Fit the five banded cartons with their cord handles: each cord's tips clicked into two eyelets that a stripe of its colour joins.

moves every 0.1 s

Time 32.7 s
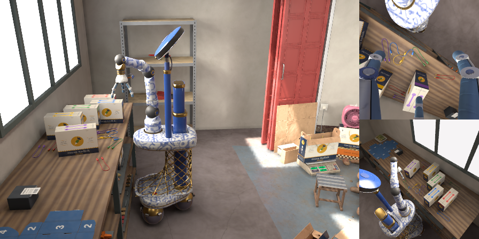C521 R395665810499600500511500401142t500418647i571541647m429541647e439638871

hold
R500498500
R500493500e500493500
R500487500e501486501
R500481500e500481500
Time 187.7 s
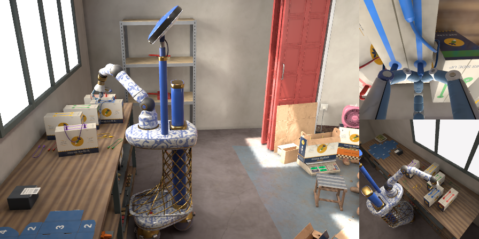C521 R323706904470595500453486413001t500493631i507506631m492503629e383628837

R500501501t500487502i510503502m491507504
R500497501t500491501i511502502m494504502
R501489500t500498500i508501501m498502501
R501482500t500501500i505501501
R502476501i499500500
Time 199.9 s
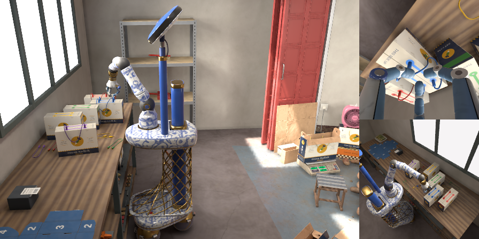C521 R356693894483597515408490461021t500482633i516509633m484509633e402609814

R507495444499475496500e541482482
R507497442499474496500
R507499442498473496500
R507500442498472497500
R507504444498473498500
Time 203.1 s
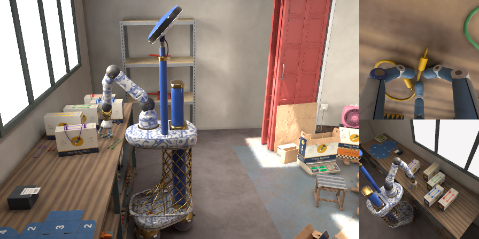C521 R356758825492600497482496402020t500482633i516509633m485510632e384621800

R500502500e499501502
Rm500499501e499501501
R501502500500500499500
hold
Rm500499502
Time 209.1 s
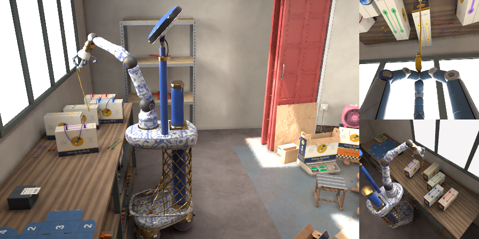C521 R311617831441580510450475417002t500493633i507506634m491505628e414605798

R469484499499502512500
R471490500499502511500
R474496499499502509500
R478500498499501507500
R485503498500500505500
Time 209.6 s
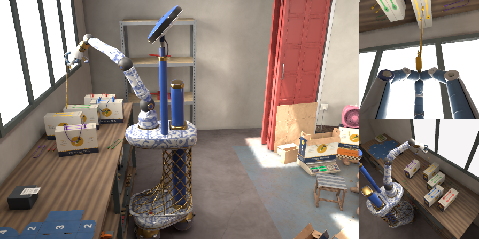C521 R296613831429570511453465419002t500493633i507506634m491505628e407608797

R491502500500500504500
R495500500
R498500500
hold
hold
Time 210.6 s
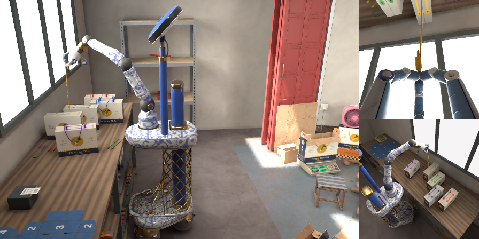C521 R293613831427567511454463419002t500493633i507506634m491505628e407608797

hold
hold
hold
hold
hold
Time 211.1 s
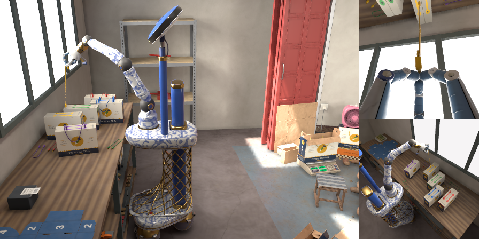C521 R293614831427567511454463419002t500493633i507506634m491505628e407608797

hold
hold
hold
hold
hold
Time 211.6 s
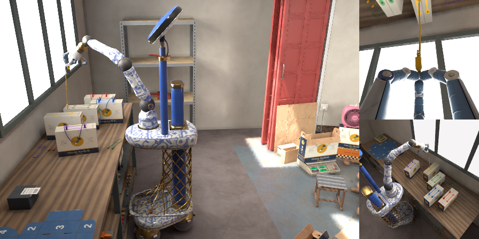C521 R293614831427567511454463419002t500493633i507506634m491505628e407608797

hold
hold
hold
hold
hold
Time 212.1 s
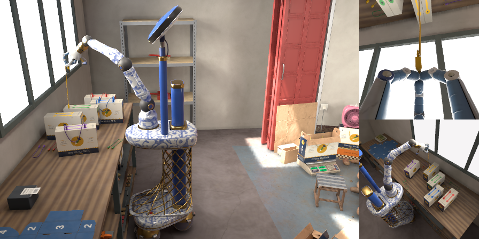C521 R293614831427567511454463419002t500493633i507506634m491505628e407608797

hold
hold
hold
hold
hold
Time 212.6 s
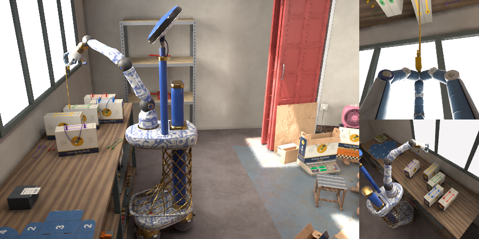C521 R293614831427567511454463419002t500493633i507506634m491505628e407608797

hold
hold
hold
hold
hold
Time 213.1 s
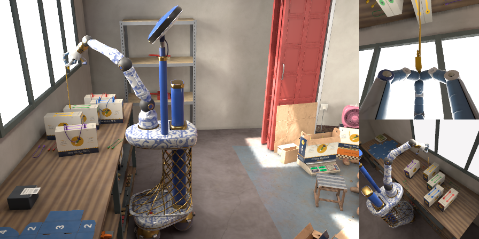C521 R293614831427567511454463419002t500493633i507506634m491505628e407608797

hold
R498502500
R496505500
R492511499500500501500
R488516499
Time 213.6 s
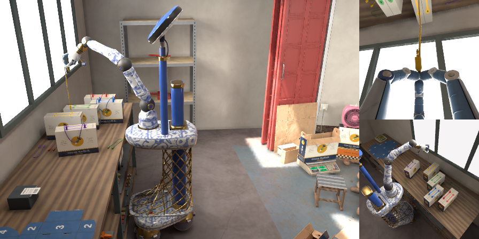C521 R291616831426567511454463419002t500493633i507506634m491505628e406608796

R484520498500499502500
R480525499
R479528499500499501500e487508494
R478530499e485509494
R479534501e485509496
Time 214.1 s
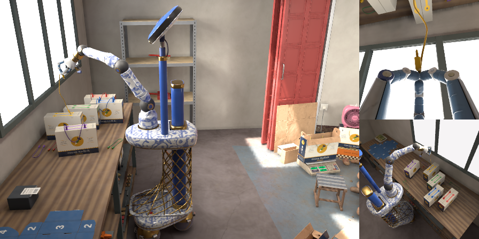C521 R280630830425565510456462419002t500493633i507506634m491505628e400612794

R481537504499500499500e484510498
R483541506499501497500
R484543507499501495500
R484545510499501495500
R484545514499502495500
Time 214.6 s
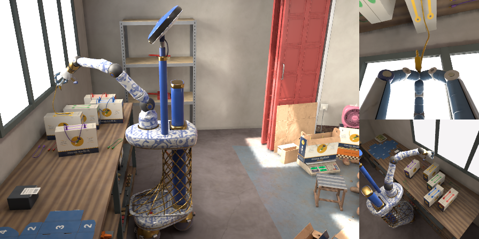C521 R270654834429570510453464420002t500493633i507506634m491505628e389619795

R484544516499502495500
R484543516499502496500e474523507
R484541513499501496500
R483538508499501496500
R484534501500500497500
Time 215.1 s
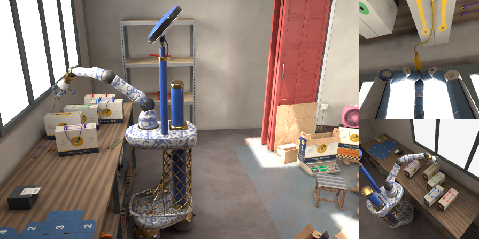C521 R261678841436576510447466422002t500493633i507506634m491505628e375631800

R485531493500499497500
R488525488500498497500
R490519488501498498500
R493512490501498499500
R496507492
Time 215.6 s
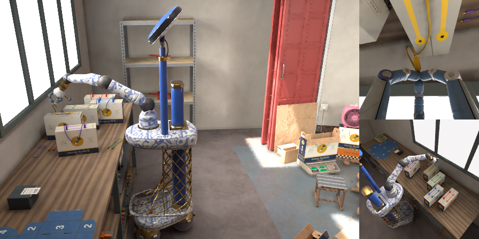C521 R255691836440579509448470420002t500493633i507506634m491505628e369640800

hold
R500500499
hold
R500500500
hold
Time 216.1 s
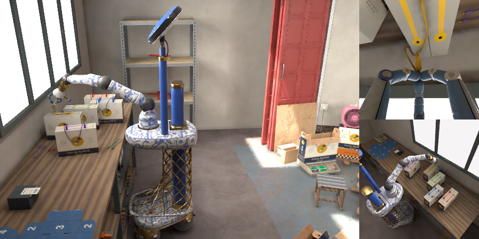C521 R255691835440579509448469420002t500493633i507506634m491505628e368640800

hold
hold
hold
hold
hold
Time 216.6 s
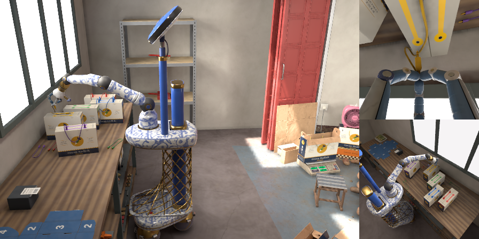C521 R255691835440579509448469420002t500493633i507506634m491505628e368640800

hold
hold
hold
hold
hold
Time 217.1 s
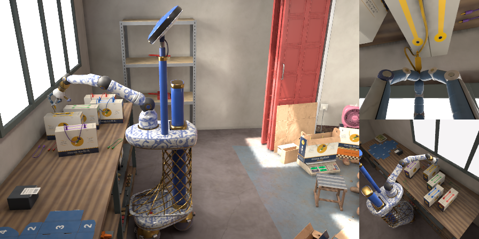C521 R255691835440579509448469420002t500493633i507506634m491505628e368640800

hold
hold
hold
hold
R501503500
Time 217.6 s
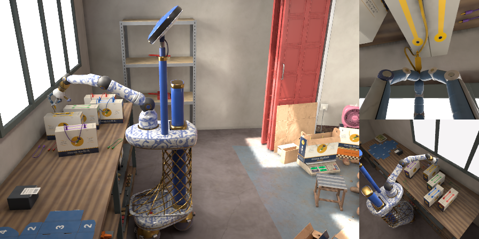C521 R255691835440579509448469420002t500493633i507506634m491505628e368640800

R502507500
R502511499
R502513499
R499511500
R497507501
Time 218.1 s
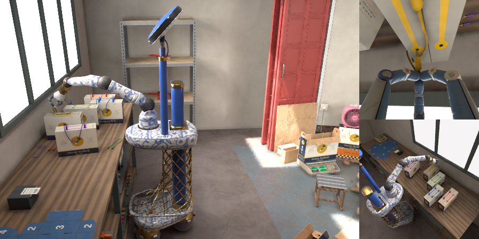C521 R255696835440579509448469420002t500493633i507506634m491505628e368641799

R496505501
R495505501
R496503501
R497501500
R501501500
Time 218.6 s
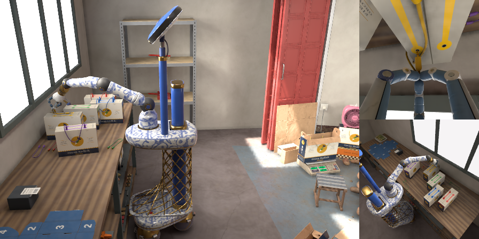C521 R253699835440579509448469420002t500493633i507506634m491505628e366643800

R503501501
R505501501e501497496
R506501500e503496495
R506501500e503495496
R505500501e501497497
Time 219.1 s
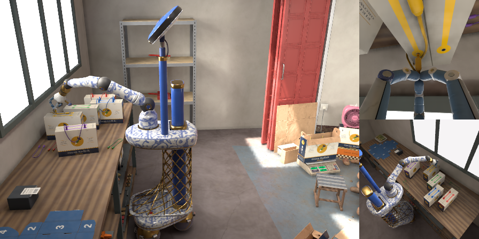C521 R256700836440579509448469420002t500493633i507506634m491505628e368641798

Re501498499
hold
hold
hold
R500503500t500508495i488491491m502499499
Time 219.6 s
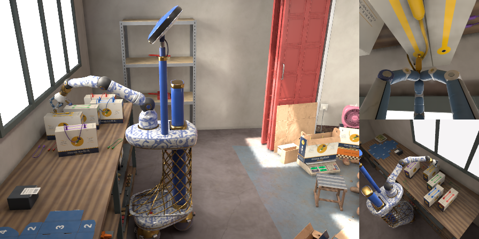C521 R256700836440579509448470420002t500493633i507506634m491505628e368641798

R500506500t500512491i483488485m507496495
R500509500t500514489i480487482m510494493
R500511500t500512491i482487484m508495495
R500513500t500513490i481486483m509495494
R500515500t500514489i480486482m510495493
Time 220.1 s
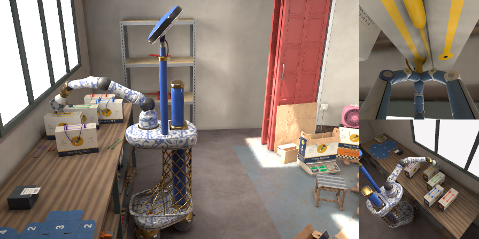C521 R256704836439579509448469420000t500494633i506507633m492504628e368641798

R500515500
R500513499
hold
hold
R499512498
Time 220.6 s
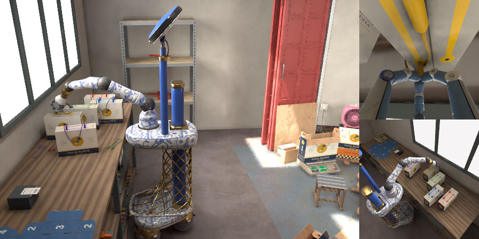C521 R256705836439579509448469420000t500495633i505508633m492505629e368642798

hold
hold
hold
hold
R500506499t500511491i482486485m508495493
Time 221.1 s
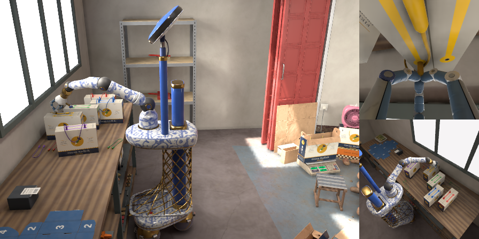C521 R256705836439579509448469420000t500495633i505508633m492505629e368642798

R500501500t500502495i492492492m502499498
R499501500500500500500t500491500i505500499m495503503
Rt500487501i510502500m492505504
R500500500t500487501i511503501
R500496500t500490500i511502501
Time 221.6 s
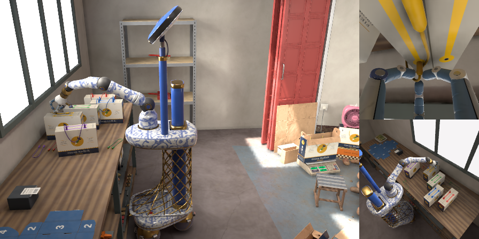C521 R256704836440579509448469420019t500482633i514509632m485508632e368642798

R500489500t500498500i505501501
R501484500t500501500i501500500
R503481500500498499500i499500500
R506481499500496497500t500502500
R512489498501494493500t500501500
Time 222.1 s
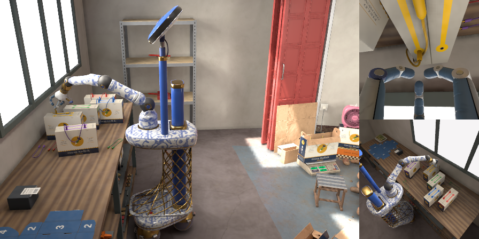C521 R258696836442581507450471418021t500482633i516510632m484509632e369639799

R517498496501491491500e501498502
R521502494500488489500
R523502493500486487500
R522501494500486488500
R519502495500488490500
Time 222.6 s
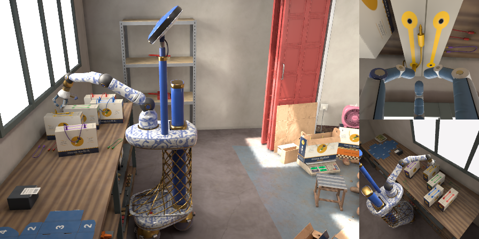C521 R270697832460591496466481408021t500482633i516510632m484509632e370637802

R514502497499492493500
R508501498499495495500
R504500499
R501501500500499499500
hold
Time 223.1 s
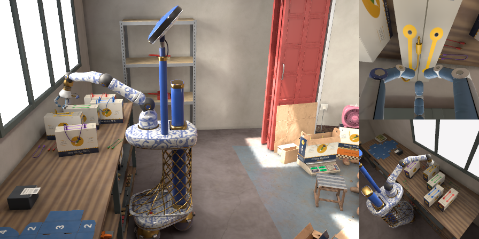C521 R273697831466594493471482406021t500482633i516510632m484509632e370637804

hold
R501504500
R502510501500501500500
R502518501500502500500
R502522501500503500500
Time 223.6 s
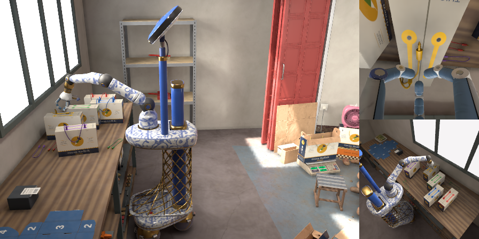C521 R274703832466594494469482407021t500482633i516510632m484509632e370637803

R501521501
R501516500500501500500
R501510500
R500505500
hold
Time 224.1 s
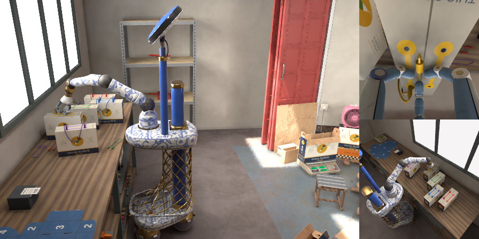C521 R274710832465594494467482407020t500482632i516510632m484509632e369638802

hold
R501501500t500502500i498499500m502499500
Rt500504500i496497500m504498500
hold
R500501499t500504500i496497500m504498500
Rt500504500i496498500m504497500
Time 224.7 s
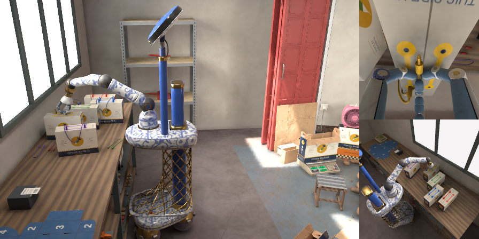C521 R275710832466594494467482407011t500487632i512507632m488507633e370638802

R500501500i496498500m504497500
Rt500504501i496498501m504497500
R500501500t500504501i496497501m505498500
Rt500504500i496497500m505498500
Rt500505500i495496500m505498500
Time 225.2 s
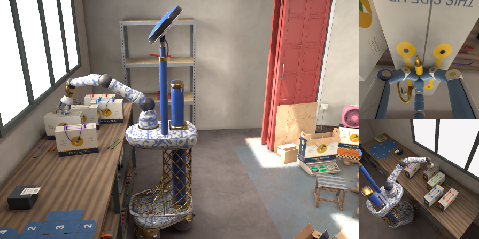C521 R275710832465594494467482407001t500492633i508506634m494504633e370638802

Rt500506499i499499499m505497499
Rt500501499m506497499
R499499500t500503497i497497497m503498497
R500495500t500505496i493494495m505497495
R500492500t500508495i490493493m507496493e500499497
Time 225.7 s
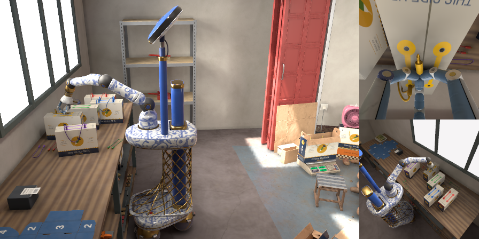C521 R275708832466594494467482407000t500492633i508506634m496503633e370638802

R500490500i490493493m508495494e500499497
R500487500t500506497i492494495m505496496
R500482501t500504497i494495496m503497497
R500479501
R500480500
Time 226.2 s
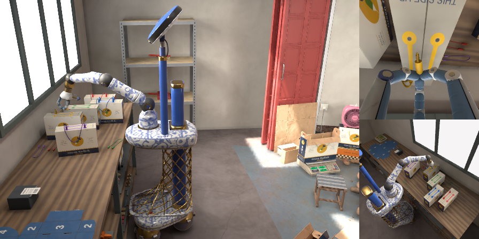C521 R275699832465594494467482407000t500492634i508506634m496503633e371636802

R500485500
R500490500
R500495500
Rt500505497
hold
hold
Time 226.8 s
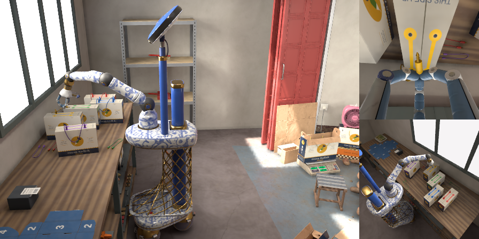C521 R275696832465594494467482407000t500492634i508506634m496503633e371635803

R500504500
R500509499
R499517498
R499523498
R499523499
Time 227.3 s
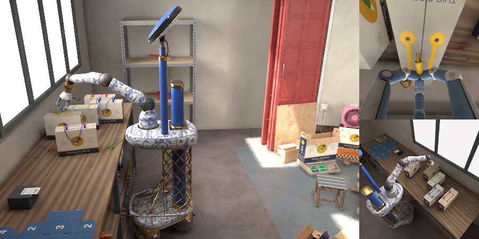C521 R274703831466594494467482407000t500492634i508506634m496503633e370637802

R500519501
R501513502
R501506501
R501502501
hold
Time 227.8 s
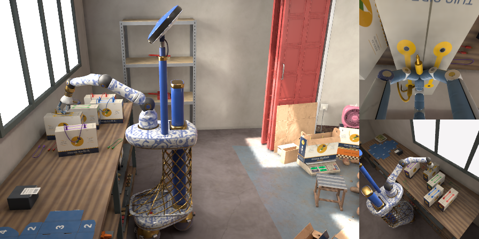C521 R275709832465594494468482407000t500492634i508506634m496503633e370638802

hold
Rt500505497i494496496
R500500500t500501498i497498497m500499498
Rt500495498i503501498m494503499
Rt500491499i507503498m490505499
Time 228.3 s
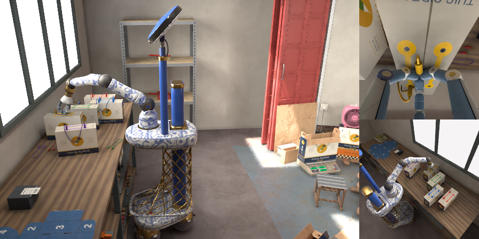C521 R275709832466594494467482407002t500490633i509506634m494504632e370638802

R500498500t500491499i507503498m490505500
R500496500i506503500
R501492500e501500496
R501488500e502499497
R500482500501500500500
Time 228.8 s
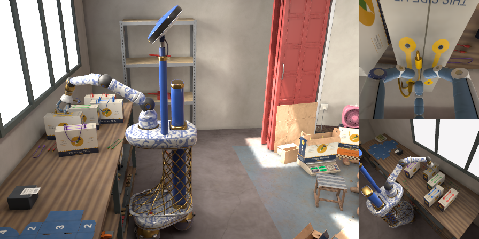C521 R275706832465594494467482407020t500482632i516509632m485509632e370638801

R500478501
R500480500
R500486500t500501500
R500493500
hold
